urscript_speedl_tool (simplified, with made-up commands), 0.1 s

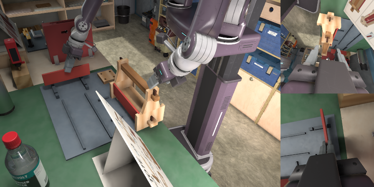R -319 557 849, -38 90 -22, -51 -1 86, 7. L 78 406 563, -30 81 51, -87 -1 -50, 56. Camera 656, 3 63 77, 100 -4 0

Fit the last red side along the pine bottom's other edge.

right: speedl(in_tool([-0.031, -0.077, -0.211, -0.10, 0.23, -0.26]), a=5)
right: rq_move(255)
left: speedl(in_tool([0.000, 0.000, 0.000, 0.00, 0.00, 0.00]), a=5)
left: rq_move(103)
